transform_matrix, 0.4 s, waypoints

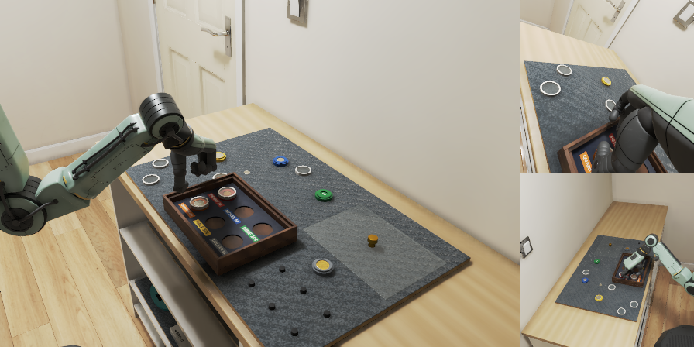R 476 -113 77, 0 0 -100, 90 43 0, 27, tips 22 24 129, 22 88 130, 8 52 88, -14 48 79. Base. Camera -34 -903 674, 58 62 -52, 74 -67 1
matrix: -0.429 0.903 -0.003 0.476 0.903 0.429 -0.003 -0.113 -0.002 -0.004 -1.000 0.077; gripper: 0.027; thumb: 0.022 0.024 0.129; index: 0.022 0.088 0.130; middle: 0.008 0.052 0.088; ring: -0.014 0.048 0.079
base: 0.000 0.000 0.000

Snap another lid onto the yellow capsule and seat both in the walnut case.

matrix: -0.308 0.951 -0.003 0.506 0.951 0.308 0.001 0.042 0.002 -0.003 -1.000 0.062; index: 0.022 0.089 0.130; middle: 0.008 0.052 0.089; ring: -0.014 0.049 0.079
